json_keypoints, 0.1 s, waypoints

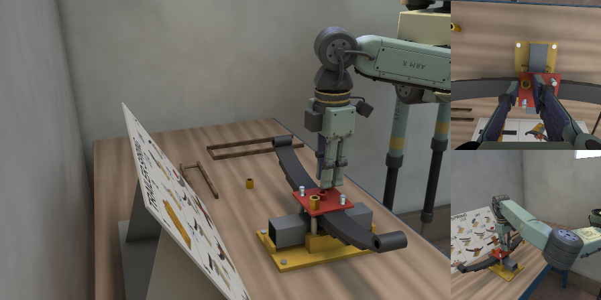R 699 126 137, 0 0 -100, 25 97 0, 27. Base. Camera 1268 666 515, -49 -78 -39, -84 54 -3
{"arm": {"points": [699.1, 126.7, 256.8, 693.5, 103.8, 136.8, 705.3, 149.1, 136.7]}, "base": [0.0, 0.0, 0.000]}

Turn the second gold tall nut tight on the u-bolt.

{"arm": {"points": [698.7, 129.2, 256.8, 704.8, 106.5, 136.8, 693.2, 151.8, 136.7]}, "base": [0.0, -0.1, 0.000]}
